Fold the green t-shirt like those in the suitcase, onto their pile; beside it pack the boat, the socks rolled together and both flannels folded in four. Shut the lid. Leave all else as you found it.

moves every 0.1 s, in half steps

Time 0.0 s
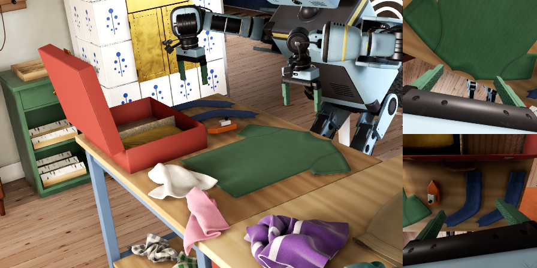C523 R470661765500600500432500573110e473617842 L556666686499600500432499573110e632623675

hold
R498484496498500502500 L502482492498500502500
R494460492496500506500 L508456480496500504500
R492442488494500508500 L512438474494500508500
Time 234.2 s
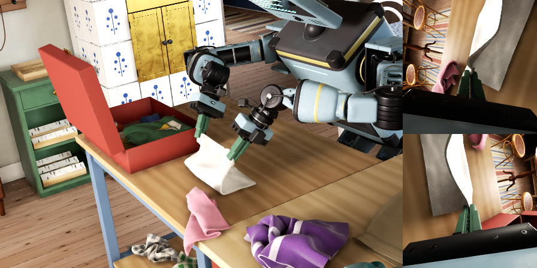C523 R474679670465575444431439461003e475645776 L495677626434575497568562539004e600639591

R524526510492500514500 L520526506494502514500
R524528508494500510500 L518526506494502512500
R522528508494500508500 L516528504494500510500
R518530508496500508500 L516530504494500508500
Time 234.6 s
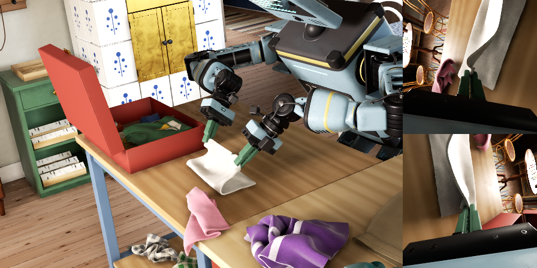C523 R479684672459569440437431464003e476650778 L499683627427569494563569536004e605644590

R516532508496500508500 L514530504496500506500
R516530506496500506500e502516500 L512530504498500506500
R514528506498500504500 L510528504498500504500e510512498
R510524506 L510526504498500504500
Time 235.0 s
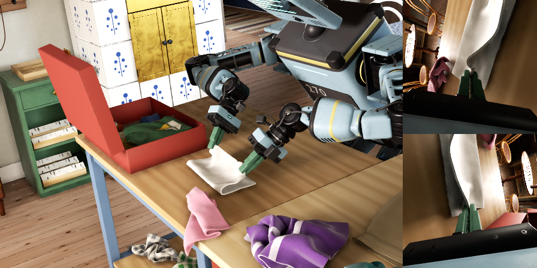C523 R482690673456566439440428466003e476654778 L501689628425566493560572535004e608648590

R508524506500500502500 L506520502
R506520504498500502500 L504520502
R504512500 L502512500
R502504500
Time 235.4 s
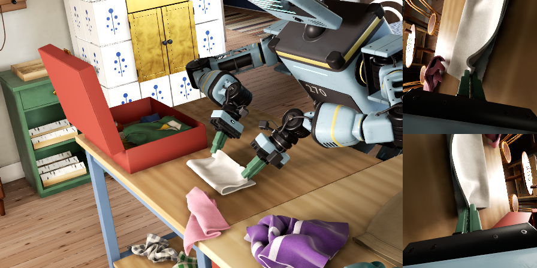C523 R484695674455565438441427466003e476657779 L503694628424565493559573534004e609650590

hold
hold
R496496498500500500510 L498496500500500500510
R494494496500500500519 L494494498500500500517
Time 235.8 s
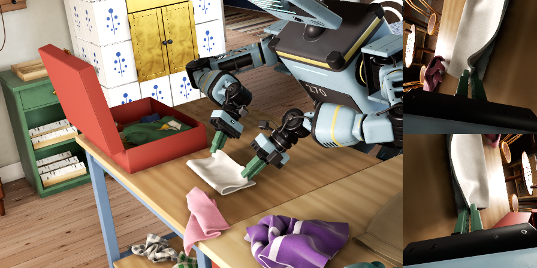C523 R483694674455565438441427466013e476657779 L502693628424565493559573534014e609650590

R494492496 L492492496
R494492496 L494492496
R496494498
hold
